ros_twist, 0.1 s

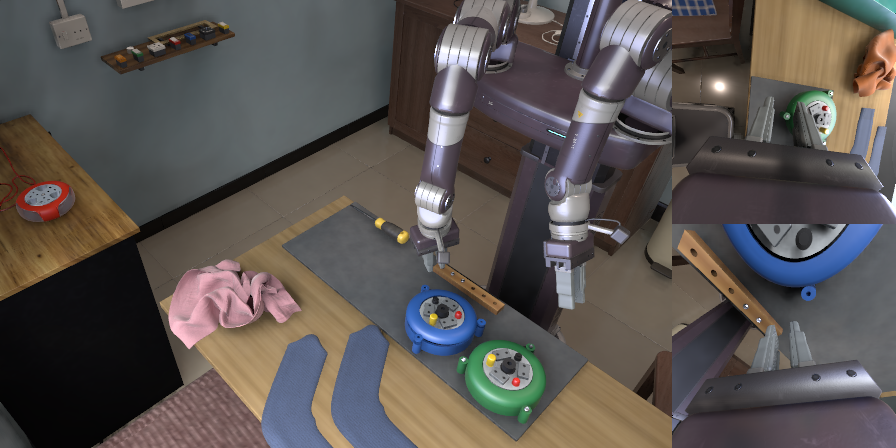R 374 -23 77, -18 0 -98, 87 -46 -16, 19. L 329 267 168, 26 45 -85, 96 -6 26, 29. Base. Camera 1125 474 976, -50 -55 -67, -74 67 0

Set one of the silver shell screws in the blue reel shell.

right_twist: {linear: {x: -0.116, y: -0.030, z: -0.024}, angular: {x: 0.02, y: -0.35, z: -0.11}}
right_gripper: {position: 0.019}
left_twist: {linear: {x: 0.000, y: 0.000, z: 0.000}, angular: {x: 0.00, y: 0.00, z: 0.00}}
left_gripper: {position: 0.029}
cmd_vel: {linear: {x: 0.000, y: 0.000}, angular: {z: 0.00}}
